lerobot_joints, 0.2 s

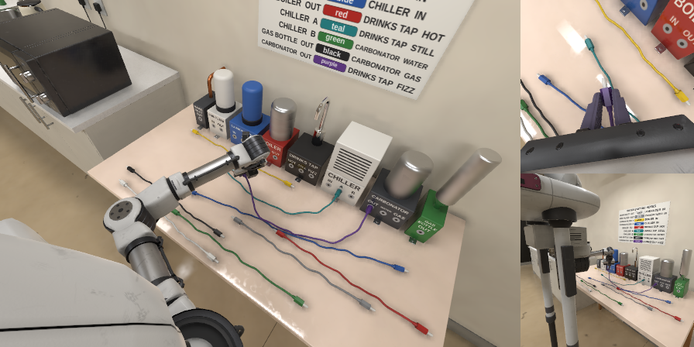R joints -78 81 85 104 -58 -94 -84, 735 306 129, 21 37 -90, 88 -48 1, 18. Torso joints 679. Base. Camera 267 -66 829, 54 35 -76, 57 -82 3
{"j1.pos": -78.1, "j2.pos": 81.4, "j3.pos": 84.5, "j4.pos": 103.8, "j5.pos": -57.5, "j6.pos": -94.4, "j7.pos": -83.8, "grip.pos": 16, "t1.pos": 679.4, "forward.pos": 0.0, "left.pos": 0.0, "turn_left.pos": 0.0}

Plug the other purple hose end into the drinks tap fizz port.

{"j1.pos": -75.3, "j2.pos": 81.7, "j3.pos": 84.4, "j4.pos": 104.7, "j5.pos": -59.0, "j6.pos": -90.1, "j7.pos": -74.1, "grip.pos": 0, "t1.pos": 679.7, "forward.pos": 0.0, "left.pos": 0.0, "turn_left.pos": 0.0}
